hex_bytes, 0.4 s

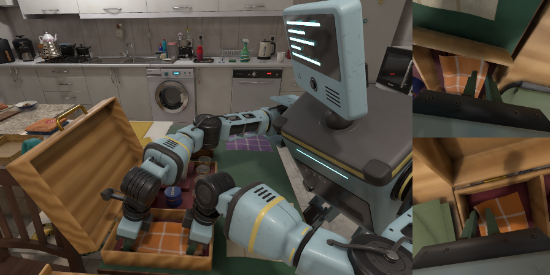R -219 542 425, -31 95 2, 7 0 100, 20. L -47 543 412, -30 95 3, -8 1 -100, 20. Base. Camera 1386, -1 46 89, 100 1 0

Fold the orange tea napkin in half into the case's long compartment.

8967F1612800800800D1A76380B61B800800800D1E800800800
